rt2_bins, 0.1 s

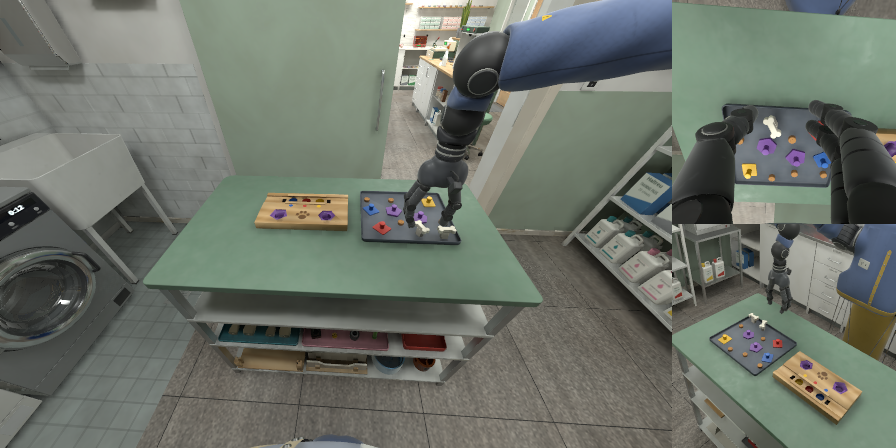R 644 -225 144, 0 0 -100, 0 100 0, 69, tips 0 -48 186, 15 43 185, -15 43 185. Base. Camera 139 -1 557, 74 4 -67, 6 -100 0

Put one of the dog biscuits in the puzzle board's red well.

0 128 128 128 128 128 128 176 128 131 127 128 126 127 128 126 127 128 128 128
